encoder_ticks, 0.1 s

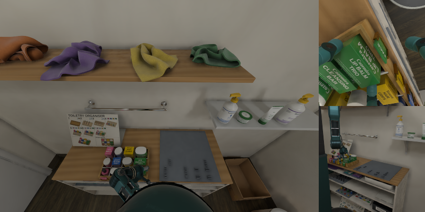R joints -59 -5 99 -45 -103 -73, 296 176 79, 14 1 -99, -60 79 -8, 100, tips 0 -57 152, 55 32 153, -47 27 152. Torso joints 805. Base. Head 8 44. Camera 111 11 924, 71 10 -69, 14 -99 0
1380,1992,3179,1538,875,1213,100,0,-57,152,55,32,153,-47,27,152,805,0,0,2048,2139,2548

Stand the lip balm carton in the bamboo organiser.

1378,1992,3164,1541,885,1226,85,0,-49,152,55,31,153,-38,22,152,805,0,0,2048,2139,2548
